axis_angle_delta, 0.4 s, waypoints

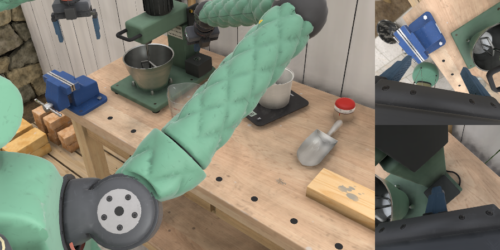R 947 -432 133, 54 18 -82, 27 -96 -3, 0. L 844 -49 266, 0 0 -100, 0 -100 0, 110. Camera -456 -378 873, 79 0 -61, -5 -100 -7

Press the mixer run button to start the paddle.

right position: 0.4 0.2 -0.6; rotation: 0.06 -1.00 0.05 0.4
left position: -0.1 -0.1 0.0
